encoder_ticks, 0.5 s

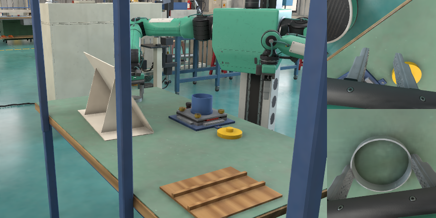R joints 77 86 -98 121 -102 73 -31, 412 -451 795, 0 -1 -100, 93 -37 1, 90. L joints 66 56 -63 129 85 -103 1, 439 238 919, -1 -1 -100, 93 37 -1, 40. Torso joints 570. Base. Camera 1799 713 1262, -79 -55 -28, -58 82 1
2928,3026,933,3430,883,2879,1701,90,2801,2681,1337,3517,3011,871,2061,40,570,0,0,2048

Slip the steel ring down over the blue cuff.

3019,3000,907,3472,915,2938,1759,80,2805,2683,1332,3516,3013,873,2061,40,569,0,0,2048
